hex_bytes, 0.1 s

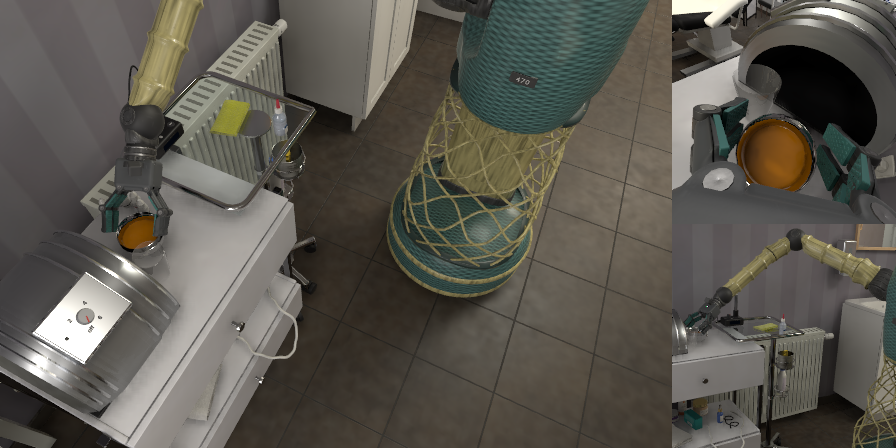R -402 852 535, -6 56 -82, -100 0 7, 94. Camera 1718, 2 84 55, 100 -2 0

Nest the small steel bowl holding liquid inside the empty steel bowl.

7FB8007FC800800800368
